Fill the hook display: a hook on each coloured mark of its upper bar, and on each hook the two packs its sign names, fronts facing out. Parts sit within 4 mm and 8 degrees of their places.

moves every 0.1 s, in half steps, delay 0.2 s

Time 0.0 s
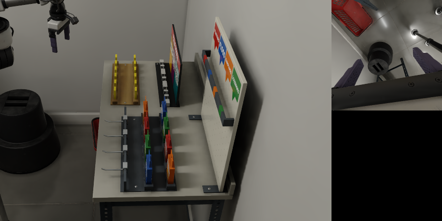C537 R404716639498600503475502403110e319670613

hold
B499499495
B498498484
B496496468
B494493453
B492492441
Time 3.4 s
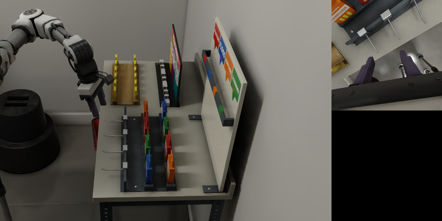C537 R462715521524597500477506403056e398668595

R531498401495482489500
R531498401495482489500
R531498401495482489500
R531498401497482488500e603484426
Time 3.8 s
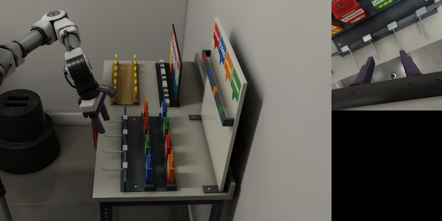C537 R469714500532595500491504401056e421665585

R528498406497482488500e594482416
R525498415495484491500e577486421
R520498435496488493500
R515498458498492494500
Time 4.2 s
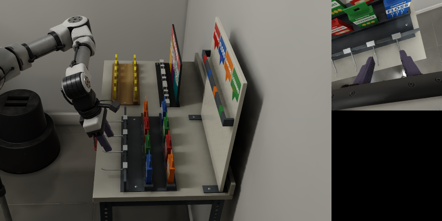C537 R476714478540592503505501400056e441662568

R506500479
hold
hold
hold
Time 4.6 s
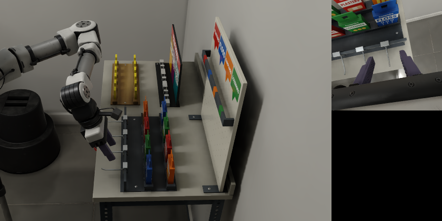C537 R477714474542591504508501400056e446661562

hold
R498520501
R497542503
R497562505e498532509
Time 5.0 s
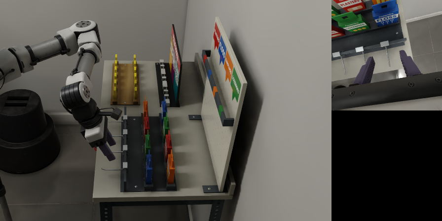C537 R477717474542591503507500400056e446662562

R500572506499500498468e499532502
R507574504e501536502
R516566504e502534499
R519554501
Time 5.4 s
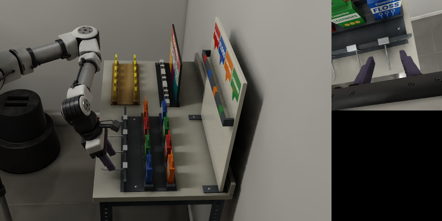C537 R477730475542591503507500400056e446669563

R517540501
R511520501
hold
hold
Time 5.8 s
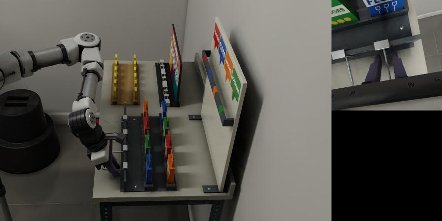C537 R480738476542591503507500400024e446674563

R498498501500500500476
hold
R500500500
hold
hold
